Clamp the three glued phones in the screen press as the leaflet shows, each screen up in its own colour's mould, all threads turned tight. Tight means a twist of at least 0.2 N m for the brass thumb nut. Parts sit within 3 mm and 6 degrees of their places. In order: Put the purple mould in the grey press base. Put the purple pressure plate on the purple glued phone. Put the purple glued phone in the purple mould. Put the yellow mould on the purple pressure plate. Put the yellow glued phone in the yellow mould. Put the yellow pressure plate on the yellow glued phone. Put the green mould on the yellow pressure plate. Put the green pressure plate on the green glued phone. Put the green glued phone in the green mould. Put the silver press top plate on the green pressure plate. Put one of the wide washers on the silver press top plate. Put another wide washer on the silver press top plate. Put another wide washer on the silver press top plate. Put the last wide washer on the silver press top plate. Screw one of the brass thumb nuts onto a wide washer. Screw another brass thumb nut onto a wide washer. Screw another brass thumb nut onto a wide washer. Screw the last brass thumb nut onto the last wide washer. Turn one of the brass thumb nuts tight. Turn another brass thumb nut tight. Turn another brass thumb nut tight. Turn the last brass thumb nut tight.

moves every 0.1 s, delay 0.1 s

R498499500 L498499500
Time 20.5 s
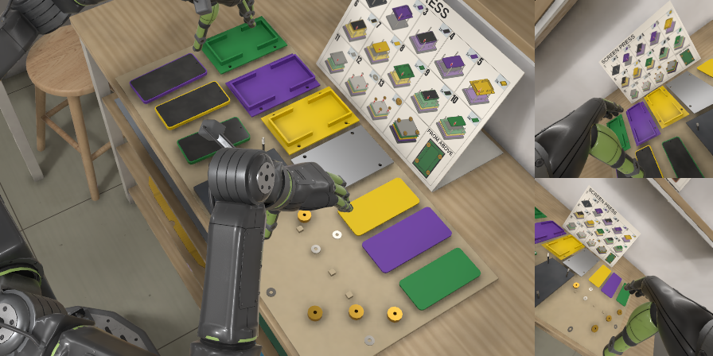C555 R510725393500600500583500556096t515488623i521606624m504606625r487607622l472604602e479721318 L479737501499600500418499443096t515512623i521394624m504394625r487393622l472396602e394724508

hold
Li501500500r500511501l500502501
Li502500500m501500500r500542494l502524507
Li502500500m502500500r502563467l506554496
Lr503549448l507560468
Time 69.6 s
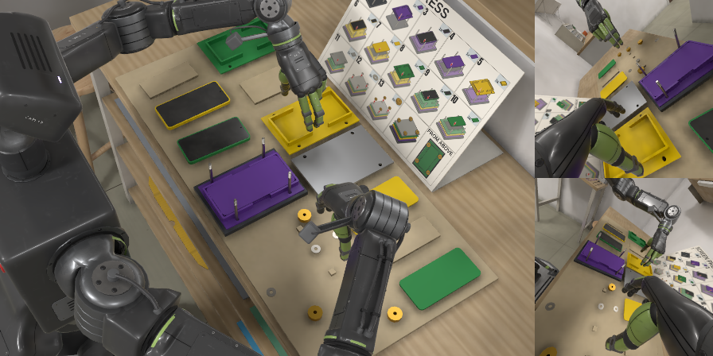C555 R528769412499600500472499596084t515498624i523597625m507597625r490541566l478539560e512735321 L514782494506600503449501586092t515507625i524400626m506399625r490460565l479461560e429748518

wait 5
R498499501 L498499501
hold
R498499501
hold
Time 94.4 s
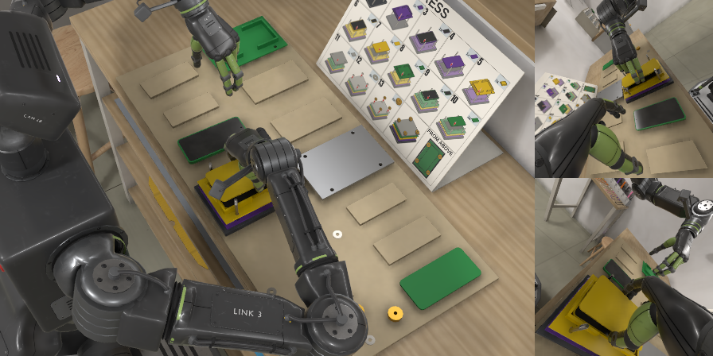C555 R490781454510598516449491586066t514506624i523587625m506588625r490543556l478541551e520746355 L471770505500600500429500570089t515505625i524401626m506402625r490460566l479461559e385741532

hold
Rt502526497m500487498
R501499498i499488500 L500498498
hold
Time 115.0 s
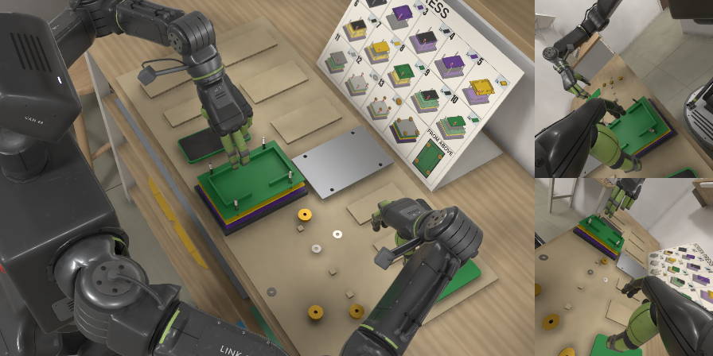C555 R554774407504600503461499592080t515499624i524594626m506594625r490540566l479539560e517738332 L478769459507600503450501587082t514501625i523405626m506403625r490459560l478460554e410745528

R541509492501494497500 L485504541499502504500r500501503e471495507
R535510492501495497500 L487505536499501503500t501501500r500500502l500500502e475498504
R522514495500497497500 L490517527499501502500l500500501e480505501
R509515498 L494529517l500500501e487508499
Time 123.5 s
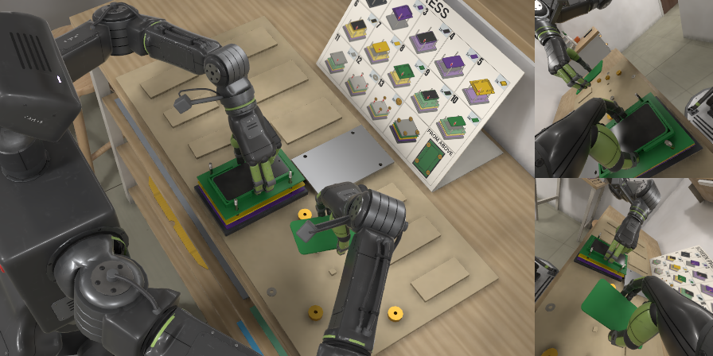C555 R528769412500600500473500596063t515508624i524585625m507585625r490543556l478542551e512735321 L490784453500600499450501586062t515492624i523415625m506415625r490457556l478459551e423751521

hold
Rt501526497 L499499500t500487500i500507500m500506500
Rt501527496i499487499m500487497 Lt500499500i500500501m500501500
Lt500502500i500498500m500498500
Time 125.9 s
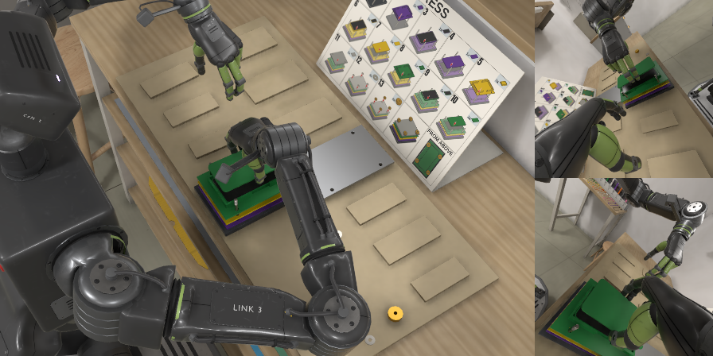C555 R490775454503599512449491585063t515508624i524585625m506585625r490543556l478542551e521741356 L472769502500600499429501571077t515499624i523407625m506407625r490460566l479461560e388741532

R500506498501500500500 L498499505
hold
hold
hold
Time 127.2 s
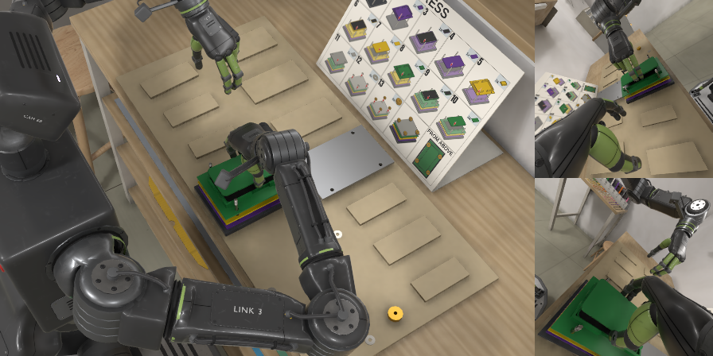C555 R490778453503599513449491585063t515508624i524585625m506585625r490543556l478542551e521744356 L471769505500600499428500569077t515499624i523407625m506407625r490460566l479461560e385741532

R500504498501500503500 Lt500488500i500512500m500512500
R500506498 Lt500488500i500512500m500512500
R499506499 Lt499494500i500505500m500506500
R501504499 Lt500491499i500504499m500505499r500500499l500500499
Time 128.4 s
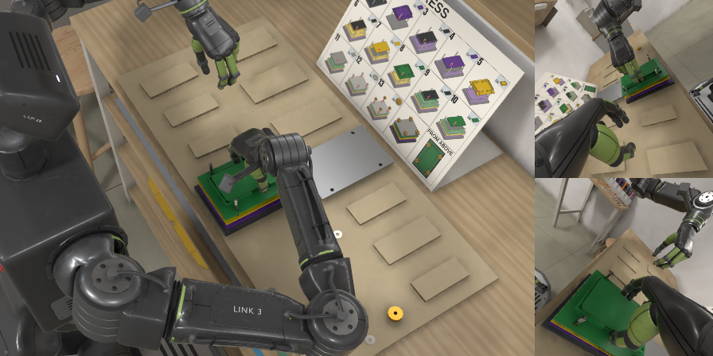C555 R491782453506599510448495585063t515508624i524586625m506585625r490543556l478542551e521745357 L471769505500600499428500569036t515477624i524426625m506426625r490460565l479461559e385741532

R498500499499500498500
R498500499
hold
hold
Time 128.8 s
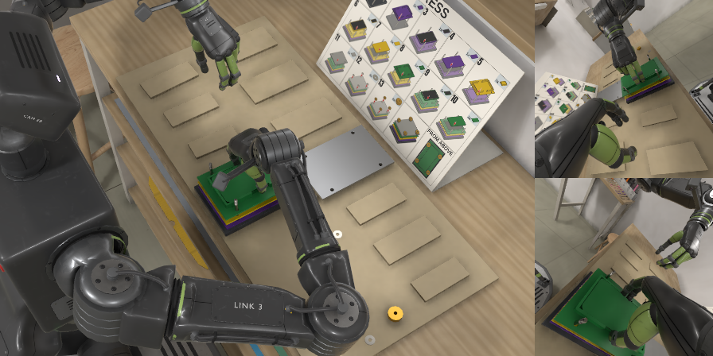C555 R491782453510599507448499586063t515508624i524585625m506585625r490543556l478542551e521744359 L471769505500600499428500569045t515483624i524423625m506423625r490460566l478461560e385741532

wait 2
Rt500511499i500495500m500495499
Rt501500500i500500501m500500501
Rt500498500i500502500m500502500
Rt500496500i500504500m500504500
Rt500494500i500507499m500507499r500499502l500499501
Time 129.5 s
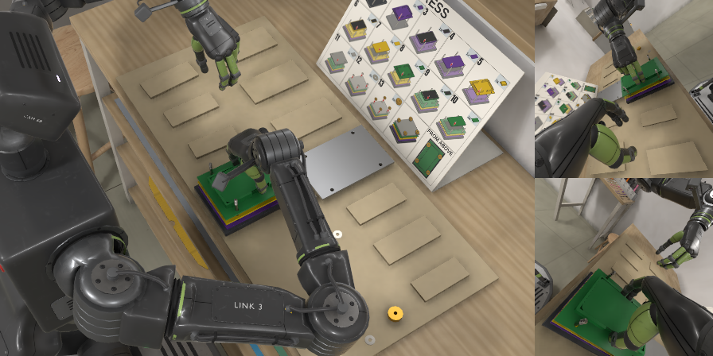C555 R491782453510599507448499586066t515506624i524587626m506587625r490543556l478542551e521744359 L471769505500600499428500569045t515483624i524423625m506423625r490460566l478461560e385741532

Ri500505500m500505500r500497503l501498505
Rt500498500i500502500m500502500r500498506l500499503
Rr500499504l501498503
R500494499l501498503
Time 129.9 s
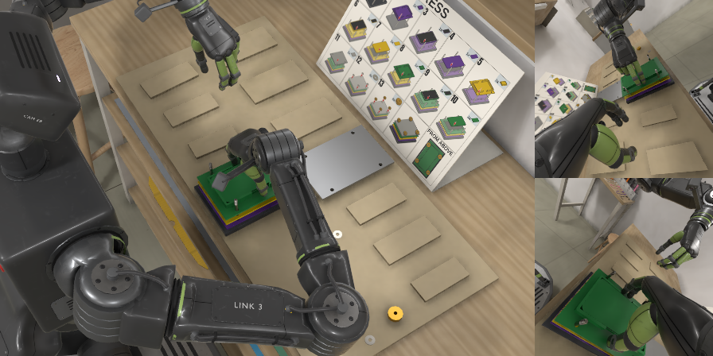C555 R491783453510599507448499586078t514500624i524593625m506593625r490540559l478540555e521744359 L471769505500600499428500569045t515483624i524423625m506423625r490460566l478461560e385741532

R500486499r500500502
R501476498l500500502
R502467497r500500502
R510467493r500500502l500500501
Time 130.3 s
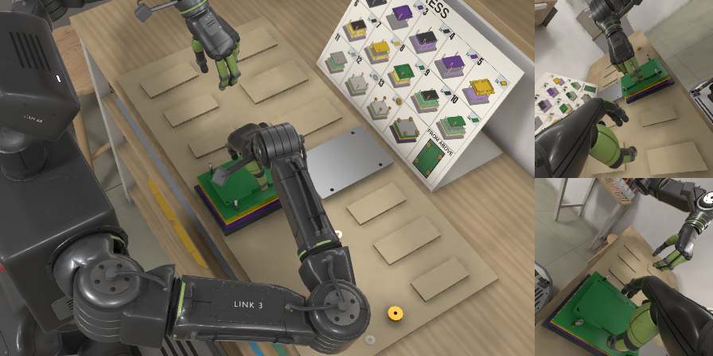C555 R491777453510599508448499586077t514501624i524593625m506592625r490540563l479538558e522741359 L471769505500600499428500569045t515483624i524423625m506423625r490460566l478461560e385741532

R521476487r500500502l500500501e501486487
R525487484r500500502l500500501e500490482
R521495487e499497486
R513499492
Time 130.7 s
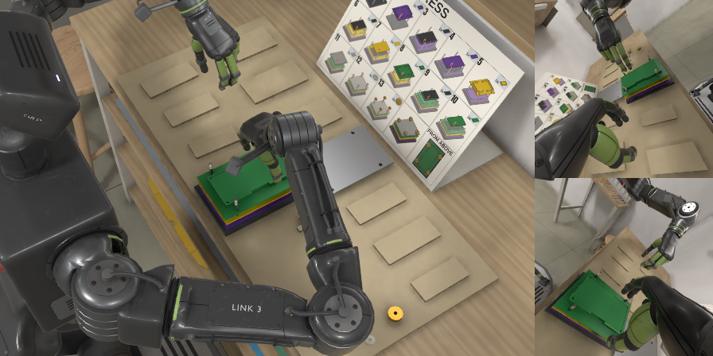C555 R498766448510599508448499586077t514501624i524593625m506592625r490540565l479539559e522735354 L471769505500600499428500569045t515483624i524423625m506423625r490460566l478461560e385741532

R505500496499500500500
hold
hold
hold
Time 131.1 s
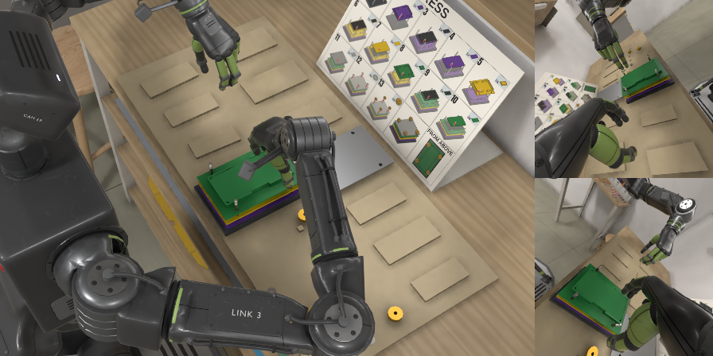C555 R502767446510599507448499586077t514501624i524593625m506592625r490540566l478539559e522735352 L471769505500600499428500569045t515483624i524423625m506423625r490460566l478461560e385740532

hold
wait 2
R508499501503500502500t501514500i500487500m500488500 L509499495499502498500t500494500i500505500m500505500
R518500504505500504500 L520499491497503496500
R529502506507500506500t500512500i500488500m500488500 L530500487495504494500t500494500i500505500m500505500
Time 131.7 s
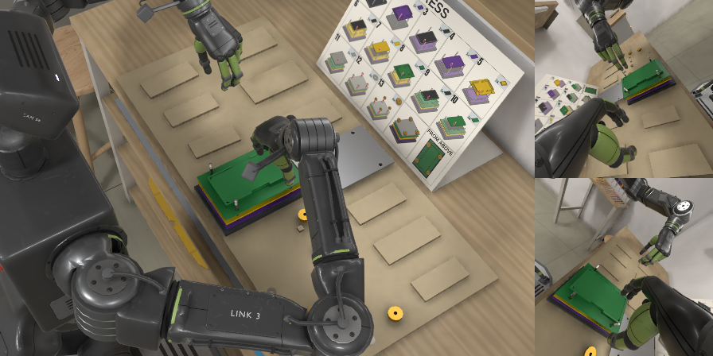C555 R504767447508599510448496586062t515508624i524585625m506586625r490540566l478539559e522736351 L474769503502600498429503571039t515480625i524426625m506426625r490460566l478461560e386741532

R536503507509499507500t500510500i500488500m500488500 L537501485494505493500i500501500m500501500
R539504508510499507500t500509500i500490500m500489500 L540501484494505492500t501488498i499506499m500505499r500500498l501500498
R539504509510499507500t500508500i500495500m500495500 L540500483493505492500t500496499i500502500m500502500r500500499l501500500e533511492
R539503509510500508500t500502500i500498500m500497500 L539500483493506492500t501490498i500506499m500506499r500500498l500500498e533508491
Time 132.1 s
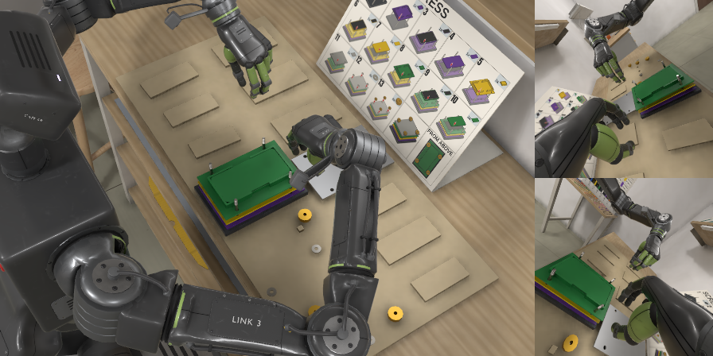C555 R520768451497597522449479583035t515521624i524571625m506571625r490540566l478539559e521742351 L491770497512599488436517575025t515471624i523431625m506431625r490460565l479461559e399746530

R538503509510500508500t500502500i500499500 L539501484493506492500t500506501i501499501m500499501r500500501l500500501
R538505509510499507500t500504499i500496499m500497499 L540501485493505492500
R537508509509499506500t500502500i500499500m501500500 L540502484492505492500
R530518507508500505500t500505499i500498499m500498499r500500499 L540502484492505492500i500499500
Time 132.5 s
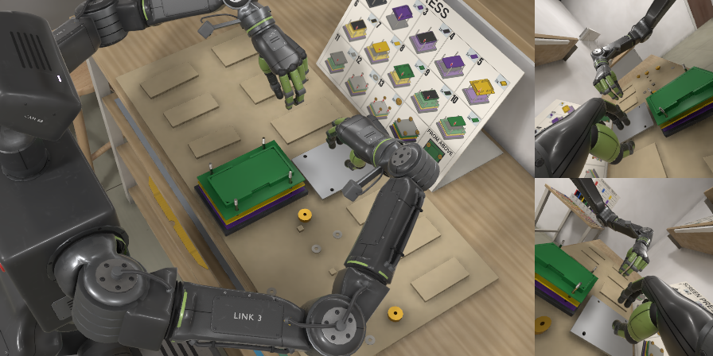C555 R537771456485592537451461578029t515525624i524568625m506569625r490540566l478539559e520748358 L510771490521595476445532577028t515474624i524431626m506431625r490460566l479461560e414750525

R521525505506500504500t500499501i500501501m500501501r499500500e496509521 L538504485492505493500
R511524502503500502500e497506514 L533512487493504494500
R503518500r500500501 L527522489495503495500
R499510500t500499500 L515525493497502497500
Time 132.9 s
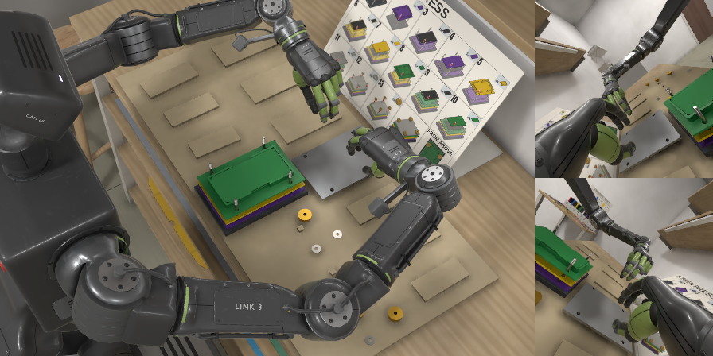C555 R545781458480588543453453575030t515525625i524569626m506569626r490540566l478539559e518752367 L526776483528589463454546576030t515476624i524431626m506430626r490460566l479461560e430754515

R499501500 L504520497
L499512500
hold
L499499500
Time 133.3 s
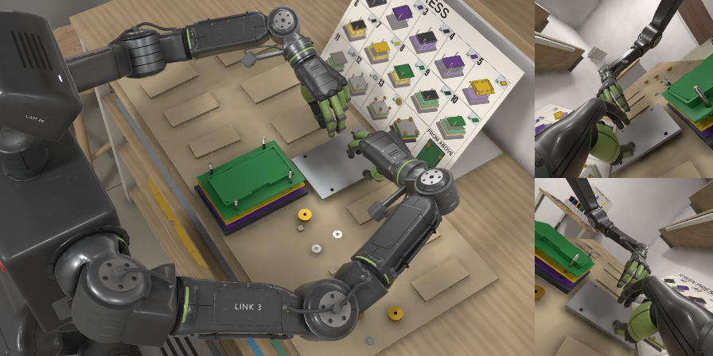C555 R545782458480588543453453575030t515524624i524569626m506570626r490540566l478539559e518753367 L529783482529587461456548576030t515476624i524431626m506430626r490460566l479461560e434758510

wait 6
R498499500 L498499500
L498499501
R498499500
hold
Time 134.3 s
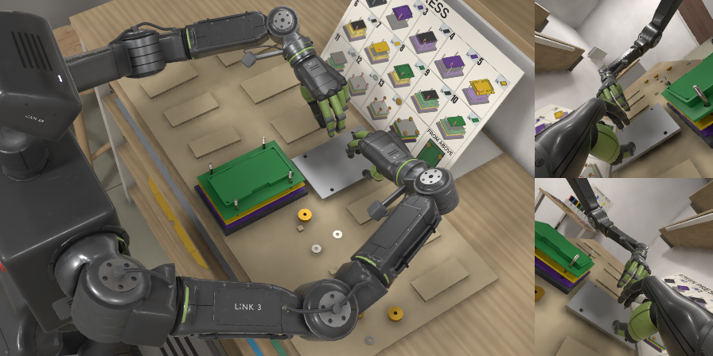C555 R545782458480588543453453575030t515524624i524569626m506570626r490540566l478539559e518753367 L529783482529588461456548576030t515476624i524431626m506430626r490460566l479461560e434758510

hold
R498505499500501500500 L500505499501500500500
R497512499 L500511499502500500500
R498516500 L500516498
R499516501 L500517499
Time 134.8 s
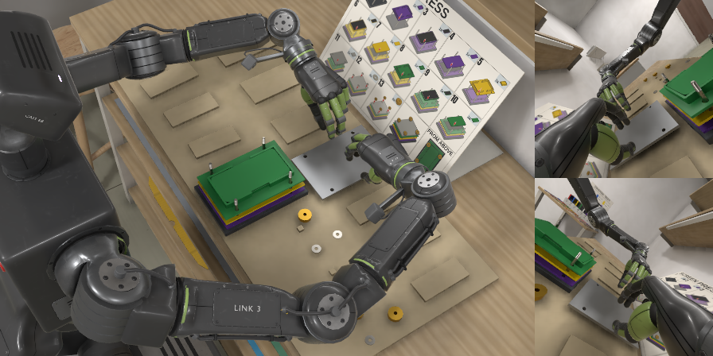C555 R544785458481588543454453575030t515524624i524569626m506570626r490540566l478539559e517755367 L529786482529588462456547577030t515476624i524431626m506430626r490460566l479461560e434759510

R498515501 L499515499
R498511500 L499511500
R498507500 L499507499
R498504501 L500504498
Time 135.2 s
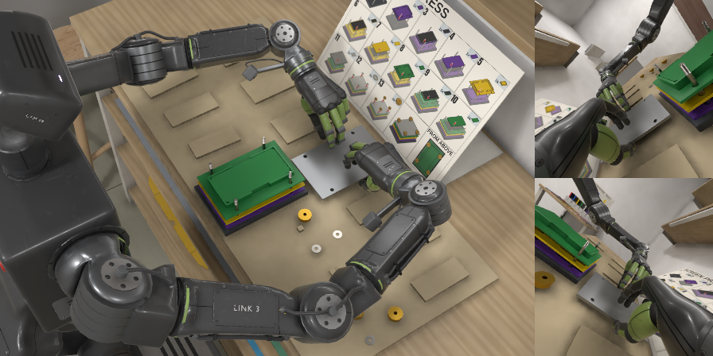C555 R544792459481588543454453575030t515524624i524569626m506570626r490540566l478539559e516758368 L529793482529588463456547577030t515476624i524431626m506430626r490460566l479461560e435761508

R497501503 L501502496
R496501504 L502500495
R495501505 L502500494
R495501506 L502499494
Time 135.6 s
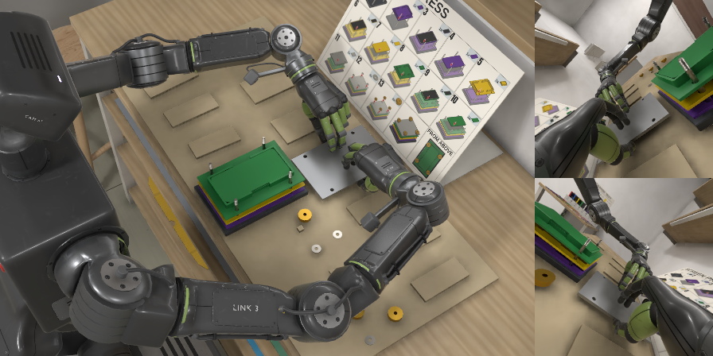C555 R544793460481588543454453575030t515525624i524569626m506570626r490540566l478539559e516758369 L530794480529588463456547577030t515475624i524431626m506430626r490460566l479461560e435762507

R494501507 L502500494
R494502507 L503501494t500498500
Rt500505500 Lt500496500
R496503505t500507500 L502502495t499494500
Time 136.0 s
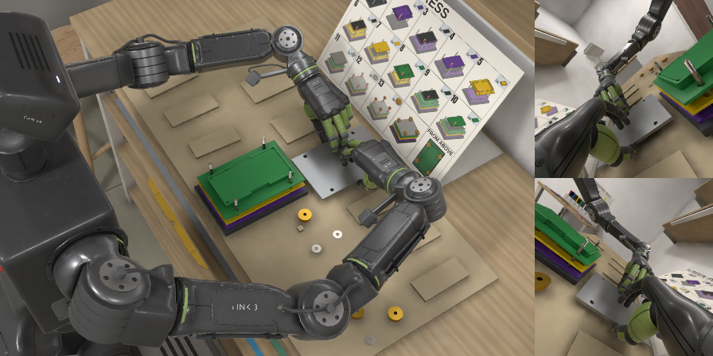C555 R543792461481588543454454576036t515519625i524569626m506570626r490540566l478539559e516758370 L531794479529589463456546577035t515480625i524431626m506430626r490460566l479461560e436762506

R496501505t500509500 L501500496t499492499e500499500
R496499504t500510499 L501497496t499491499e500497501
R496496504t500512499 L501494496499500499500t499489499
R496491503t500514498 L500489496t499488499
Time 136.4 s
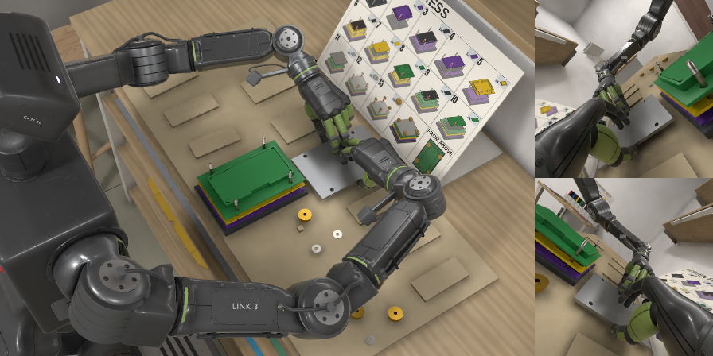C555 R543792461481589542454454576037t515517625i524569626m506570626r490540566l478539559e516758370 L531793479528589464455546577036t515482625i524431626m506430626r490460566l479461560e436761507

R496483502t501515498 L499483496t500485498
R496476502t501517497 L499475496t501483498
R495469502t501518497e505487498 L499469495t502482497
R495465502t501519496e506485499 L499465495t502481497
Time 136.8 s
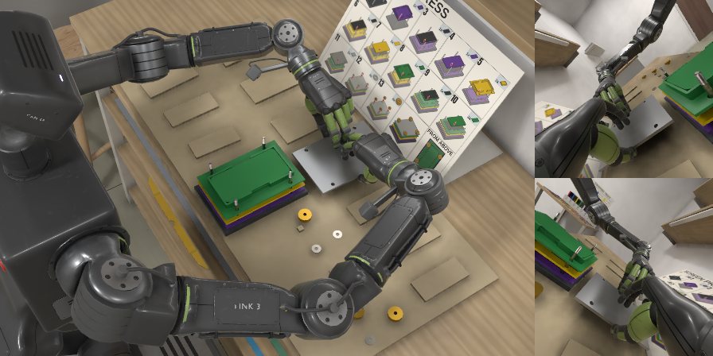C555 R543787462481589542454454576037t515518625i524569626m506570626r490540566l478539559e517756369 L531788479529589464455546577037t513483625i524431626m506430626r490460566l479461560e436759508

R495463503t501519496e505485500 L499463495t503480496
R492464503t502520496 L497464494t503480496
R484468499t502520496 L489468490t503479495
R475474496 L480474486t503478495
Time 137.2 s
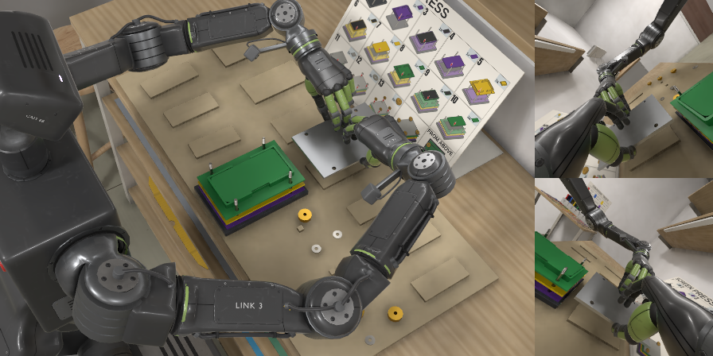C555 R542773461482589542454454576035t514520625i524569626m506570626r490540566l478539559e519750366 L531774479529589464455546577036t514481625i524431626m506430626r490460566l479461560e435754511

R468483494t502521495 L473484484t503478495
R464491493t502522495 L470493483t503478495e477506513
R463496492t502523495 L469497482
R462498492t503524494e497504478 L468498482t503477494
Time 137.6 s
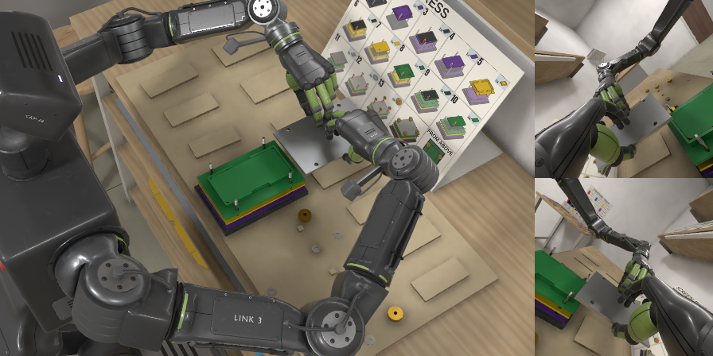C555 R532766457482589542454454576034t514520625i524569626m506570626r490540566l478539559e519750356 L520767475529589464455545577034t515480625i524431626m506430626r490460566l479461560e426754518

R462498492 L468498482t503476494
R462497492t503525494 L469498482t503476494
R462497492 L469498481t503475494
R462497492t503526493 L469498481t503475493
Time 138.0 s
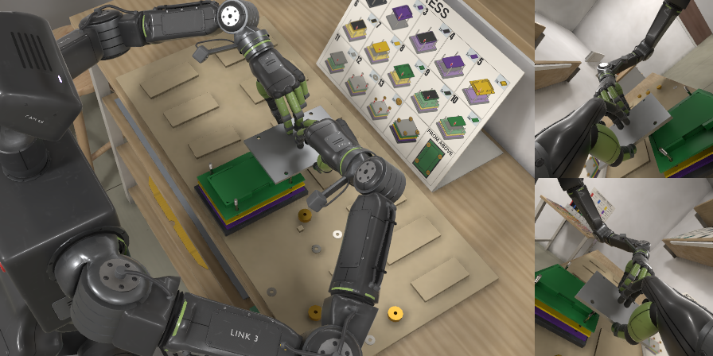C555 R519767453482589542454454576034t515521625i524569626m506570626r490540566l478539559e518751346 L507767471529589464455546577033t515479625i524431626m506430626r490460566l479461560e414757523

R462497492t503527493 L468498481t503474493e476500507
R462498492 L469498482
R465499493t503528492 L471499482t503473493
R469501494t503529492e497499491 L476501484
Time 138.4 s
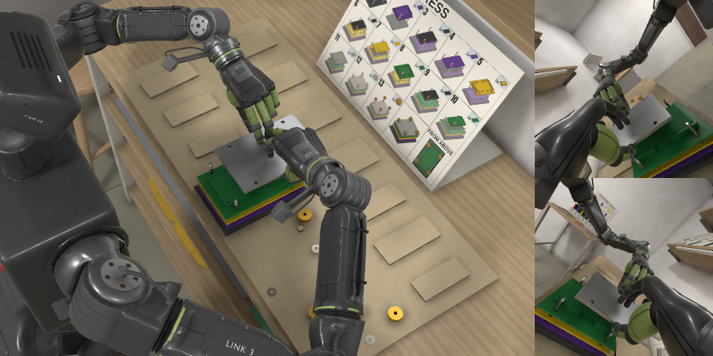C555 R504767447482589542454455576034t515521625i524569626m506570626r490540566l478539559e516751338 L492768465529589464455546577033t515479625i524431626m506430626r490460566l479461560e402757526

R478505498 L485505487t503472492
R487507501t504530492 L493507490t503471492
R492505503t504530491 L498505492
Rt504531491 Lt503470492
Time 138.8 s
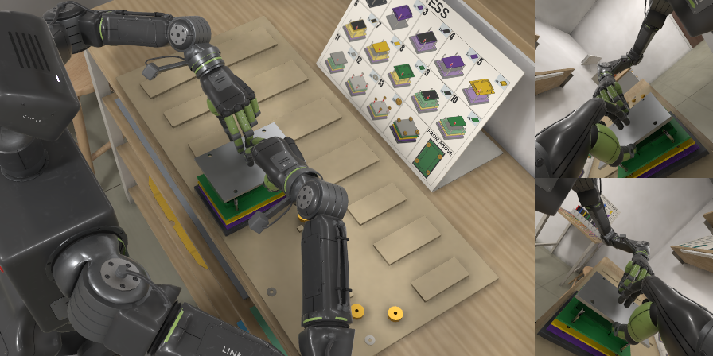C555 R496769444482589542454455576033t515521625i524569626m506570626r490540566l478539559e514751334 L484770462529589464455546577033t515479625i524431626m506430626r490460566l479461560e395757527

Lt503470491
L501497493t503469491
hold
Lt503469491
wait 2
R495499503502500502500 L502498492499500499500
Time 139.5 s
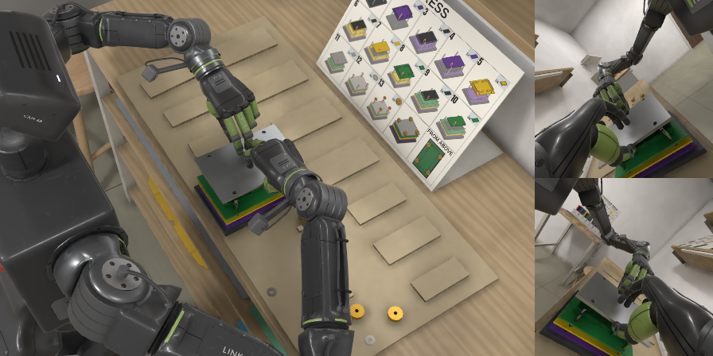C555 R496770444482589542454455576033t515522625i524569626m506570626r490540566l478539559e514752334 L484771462528589464455545577033t514478625i524431626m506430626r490460566l479461560e395758527

R496501502503500502500t503531491 L503499491500500500500
R495503503t503531490 L502501491
R495503504 L501503492499501499500
R495502505502499501500 L501503493
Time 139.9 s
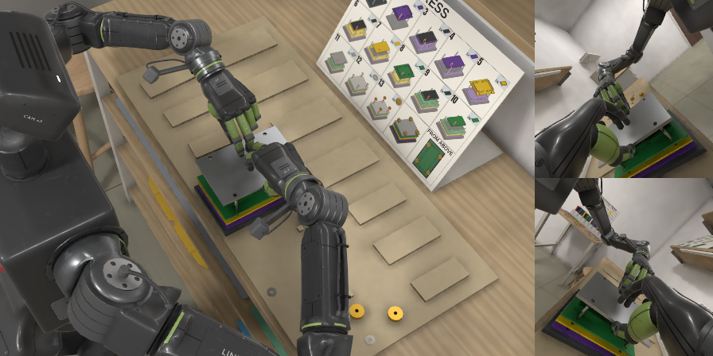C555 R496771443481588543454453576032t515522624i524569626m506570626r490540566l478539559e513752332 L484772462528590466454544578033t514478625i524431626m506430626r490460566l479461560e396757527

R494501505 L501501493
R494500505 L501500492
R494500505 L501500492
R494501505t502528491 L501501492
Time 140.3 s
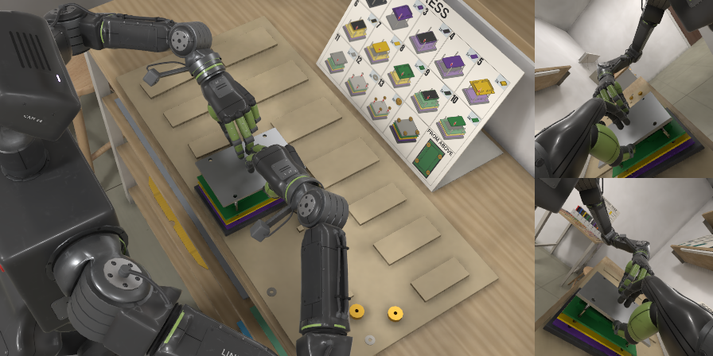C555 R496773443481588543454453576031t515524624i524569626m506570626r490540566l478539559e513753332 L484773462528590466455544578033t514478625i524431626m506430626r490460566l479461560e395758527

R494501505 L502501493
L502500493
R494498505t503527492
hold
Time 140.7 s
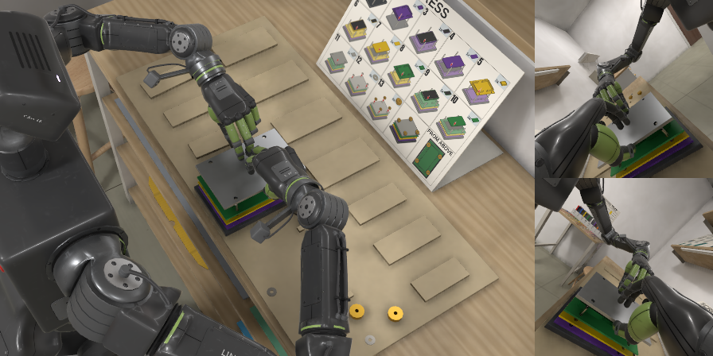C555 R496774443481588543454453576031t514523624i524569626m506570626r490540566l478539559e513754332 L484775462528590466455544578033t515478625i524431626m506430626r490460566l479461560e395759527

hold
hold
Rt503526493
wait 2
R494501504502499503500 L502500492498500500500
R495505504501499504500t503527493 L502503492498500502500
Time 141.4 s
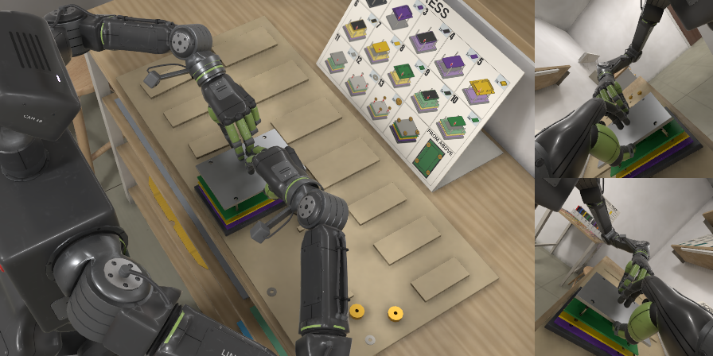C555 R496774443481588543454453576032t514522625i524569626m506570626r490540566l478539559e513754332 L484775462528590466455544578033t515478625i524431626m506430626r490460566l479461560e395759527

R495506505 L501505492
R494504505 L501504493
R494501504 L501502493
R494499504t504528493
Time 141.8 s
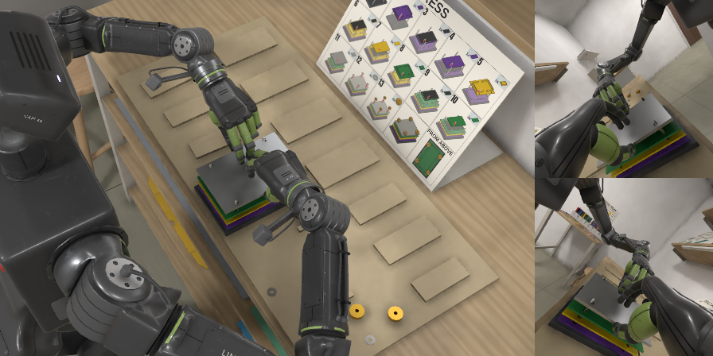C555 R496777443479588543455452576033t514521625i524569626m506570626r490540566l478539559e512756333 L484777461525590466453542577033t514478625i524431626m506430626r490460566l479461560e396759526

R494499504 L501499492
R494500504 L501500492
R494500504503499500500 L501500492498501498500
R494500504 L501500493
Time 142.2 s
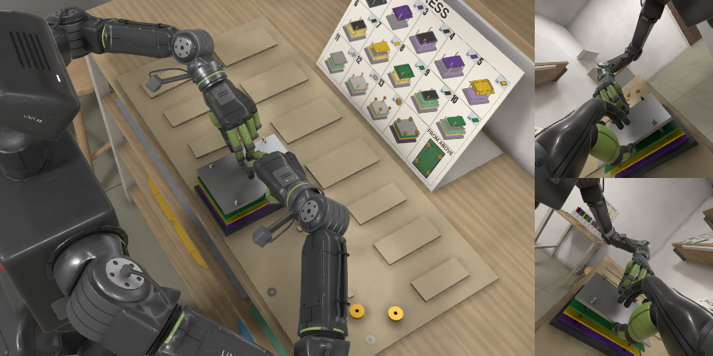C555 R496778443479588543455453576033t514521625i524569626m506570626r490540566l478539559e512756332 L484778461526590466453543577032t514478625i524431626m506430626r490460566l479461560e395760526

R494499504t504529492 L502500493499500498500t504470491
R494499504
L501499492
R494500504
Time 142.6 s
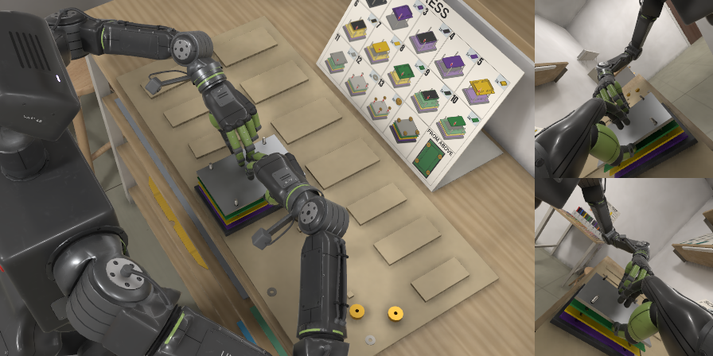C555 R496778443480588544454452575033t514521625i524569626m506570626r490540566l478539559e512757332 L484779462527590466453543578032t515478625i524431626m506430626r490460566l479461560e395760526

hold
R494499505t505528492
hold
Lt504471491
hold
hold
Lt503471491
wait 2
R496500501 L499499496
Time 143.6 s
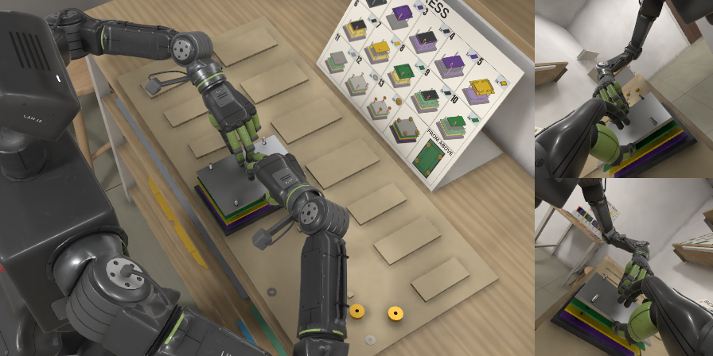C555 R496779443480588543454452575032t515522625i524569626m506570626r490540566l478539559e512757332 L484779461527590467453543578032t515478624i524431626m506430626r490460566l479461560e395760526

R498501498 L497501499t503472492
R499501495 L496501502
R500499493t503522493 L495498504
R501493491t503517495 L494492506t503483495
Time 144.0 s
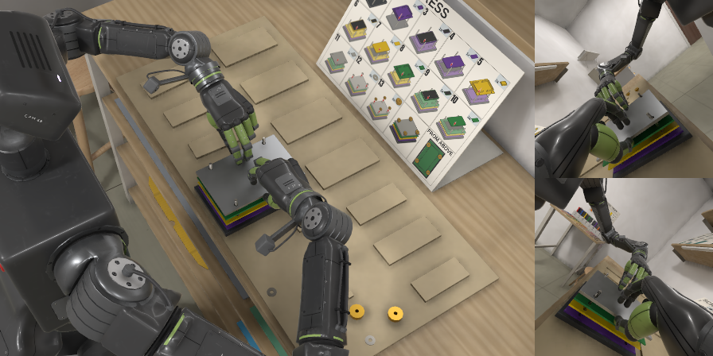C555 R497780441479587544454451575021t515534622i524569626m506570626r490540566l478539559e511757330 L483780464527590466454543577020t515466622i524431626m506430626r490460566l479461560e392761526

R503486490501500500500t503511497 L493486507t502489497
R503482492t501500500e502488493 L493482506t501499500
R503483493t498483505e502490496 L495482506t498517505
R502489496t497480505e501495498 L497489504t498521505
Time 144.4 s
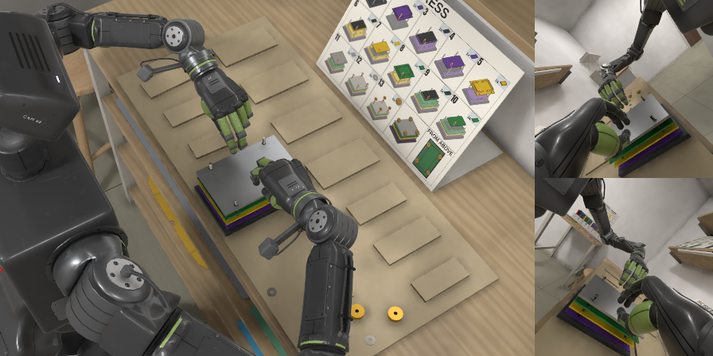C555 R499774437479587545454451574010t518544620i524569626m506570626r490540566l478539559e510754327 L480775467528589465454544577010t517455620i524430626m506430626r490460566l479461560e390758527

Rt498484504
Lt499508502
Lt500503501
hold
hold
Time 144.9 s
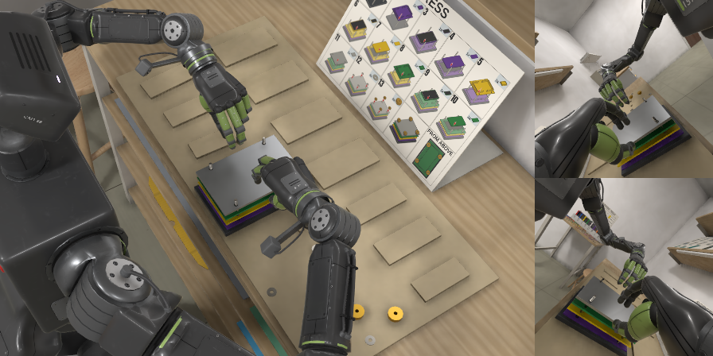C555 R499772437479587545454451574029t515525625i524569626m506570626r490540566l478539559e510753326 L480773467527590465454544577030t515475625i524430626m506430626r490460566l479461560e389757528

hold
hold
hold
R500500499
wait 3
R499497500 L500497499e500496501
